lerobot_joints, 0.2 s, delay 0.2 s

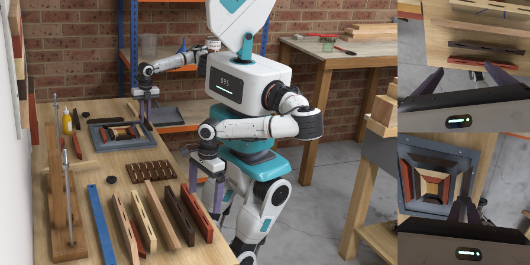R joints 100 123 -111 120 -101 81 101, 197 -538 87, 0 0 -100, -97 22 0, 19. L joints 108 56 -117 117 -87 75 -121, 400 250 138, 0 0 -100, 0 -100 0, 128. Torso joints 361. Base. Camera 1167 1235 957, -54 -73 -42, -82 57 6
{"right_j1.pos": 99.6, "right_j2.pos": 123.0, "right_j3.pos": -110.9, "right_j4.pos": 119.8, "right_j5.pos": -100.8, "right_j6.pos": 81.3, "right_j7.pos": 101.5, "right_grip.pos": 15, "left_j1.pos": 107.7, "left_j2.pos": 55.8, "left_j3.pos": -117.0, "left_j4.pos": 117.4, "left_j5.pos": -86.7, "left_j6.pos": 74.7, "left_j7.pos": -121.1, "left_grip.pos": 100, "t1.pos": 361.3, "forward.pos": 0.0, "left.pos": 0.0, "turn_left.pos": 0.0}

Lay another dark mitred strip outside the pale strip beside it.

{"right_j1.pos": 99.5, "right_j2.pos": 123.0, "right_j3.pos": -110.9, "right_j4.pos": 118.9, "right_j5.pos": -101.0, "right_j6.pos": 81.4, "right_j7.pos": 102.8, "right_grip.pos": 0, "left_j1.pos": 107.7, "left_j2.pos": 55.8, "left_j3.pos": -117.0, "left_j4.pos": 117.4, "left_j5.pos": -86.7, "left_j6.pos": 74.7, "left_j7.pos": -121.0, "left_grip.pos": 100, "t1.pos": 361.5, "forward.pos": 0.0, "left.pos": 0.1, "turn_left.pos": 0.0}
